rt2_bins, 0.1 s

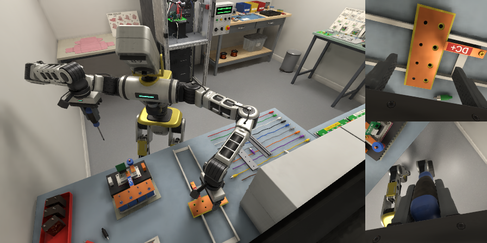R 299 -180 298, 0 0 -100, 3 -100 0, 29. L 473 346 79, 0 0 -100, -86 -50 0, 87. Base. Camera 795 281 807, -72 -10 -69, -15 99 0

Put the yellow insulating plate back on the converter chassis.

0 128 128 128 128 128 128 254 125 134 117 128 128 128 54 128 128 128
